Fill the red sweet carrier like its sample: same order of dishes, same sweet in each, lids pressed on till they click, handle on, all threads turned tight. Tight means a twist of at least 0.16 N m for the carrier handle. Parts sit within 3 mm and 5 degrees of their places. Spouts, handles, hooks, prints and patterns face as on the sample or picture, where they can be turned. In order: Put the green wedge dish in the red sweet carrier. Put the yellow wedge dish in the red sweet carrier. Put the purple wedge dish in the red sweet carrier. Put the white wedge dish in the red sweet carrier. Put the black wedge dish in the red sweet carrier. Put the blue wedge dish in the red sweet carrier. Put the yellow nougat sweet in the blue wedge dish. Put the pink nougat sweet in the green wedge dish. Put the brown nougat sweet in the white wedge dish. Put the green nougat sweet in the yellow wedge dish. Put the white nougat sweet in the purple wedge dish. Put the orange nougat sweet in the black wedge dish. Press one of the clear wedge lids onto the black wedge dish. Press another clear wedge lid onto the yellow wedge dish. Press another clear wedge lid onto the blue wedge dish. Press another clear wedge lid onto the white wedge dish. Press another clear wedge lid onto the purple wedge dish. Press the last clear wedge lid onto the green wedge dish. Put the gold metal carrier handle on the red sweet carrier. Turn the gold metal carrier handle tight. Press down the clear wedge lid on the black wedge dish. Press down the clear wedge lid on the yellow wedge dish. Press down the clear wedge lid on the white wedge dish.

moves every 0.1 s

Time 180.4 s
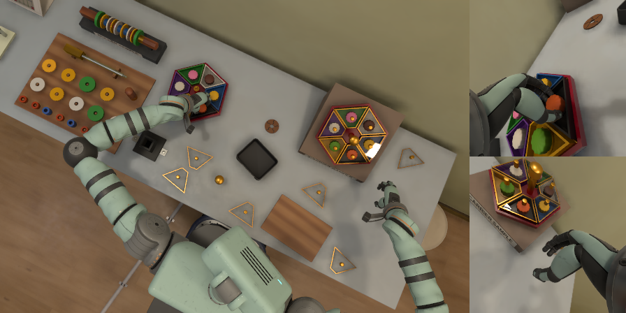C581 R618788266500600500537500593037t513515604i520563605m505564605e620728171 L474809345500600500429500429028t514483605i520441605m505443605e393753293

Lt500498500i500501500
Lt500501500i500499500m500499500
Lt500501500m500498500
Lt500501500i500497500m500497500
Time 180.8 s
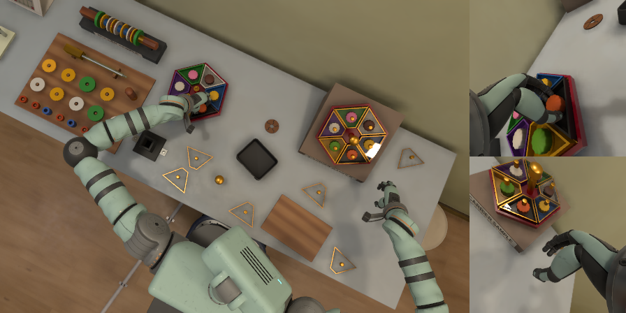C581 R618788266500600500537500593037t513515604i520563605m505564605e620728171 L474808345500600500429500429031t514485605i520440605m505442605e393753293

Lt500502500i500496500m500496500
Lt500502500i500496500
Li500496500m500496500
L500497499i500496500
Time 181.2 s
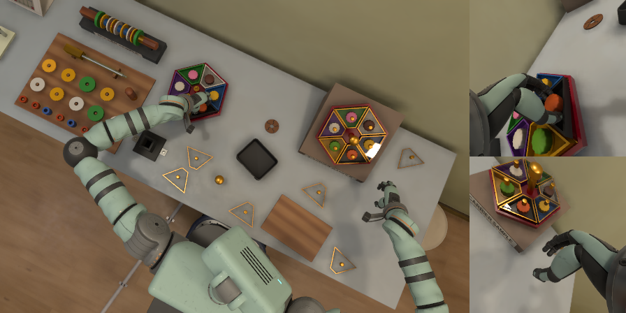C581 R618788266500600500537500593037t513515604i520563605m505564605e620728171 L474808345500600500429500429035t513486605i520438605m505439605e393753293

L500491499
L499482499
L499470499i500499500m500499500
L500461499t500499499i500501500
